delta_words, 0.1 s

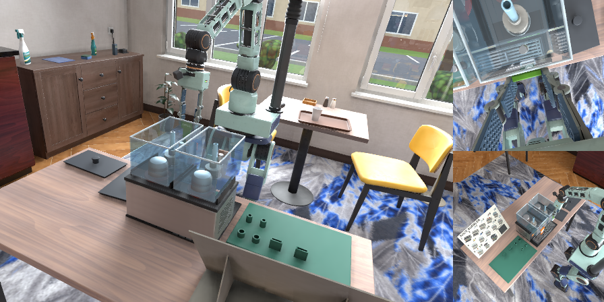R -95 391 1030, -4 100 -8, -93 -1 37, 45. Base. Camera 691, 5 44 90, 99 -11 0

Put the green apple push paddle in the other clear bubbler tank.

R down 4 tipaway 0 close 10 B500500500
